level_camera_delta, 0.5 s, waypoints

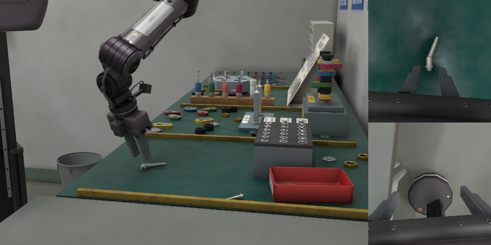R -490 307 807, 0 100 0, -99 0 -13, 110. L -116 357 1174, 25 94 24, 72 -1 -70, 34. Base. Camera 1311, 0 23 97, 100 1 0

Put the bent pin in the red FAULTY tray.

R500500501 L504533503501491501500 B500500500
